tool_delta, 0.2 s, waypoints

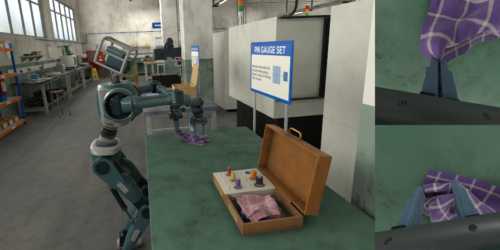R 51 556 1838, 2 100 3, -99 1 14, 41. L -98 553 1965, 4 97 -23, 55 -21 -81, 2. Base. Camera 634, -1 26 97, 100 5 0

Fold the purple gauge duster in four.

R498499505499501519500 L500500500500500500499 B500500500
